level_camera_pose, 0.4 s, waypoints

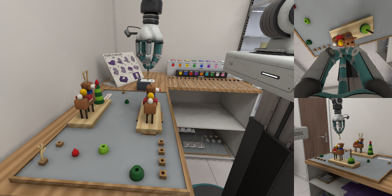R 8 93 570, -3 100 -2, 97 3 24, 5, tips 0 -9 147, 11 -4 147, 7 10 147, -6 8 146, -12 -4 147. Base. Camera 1249, 1 39 92, 100 -3 0
R502523392497600498597503524005t500500500i500500500m500500500r500500500l500500500 B500500500

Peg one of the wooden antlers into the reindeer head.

R505527394497600499598503519000t500509494i487504493m493487492r507490493l513504493
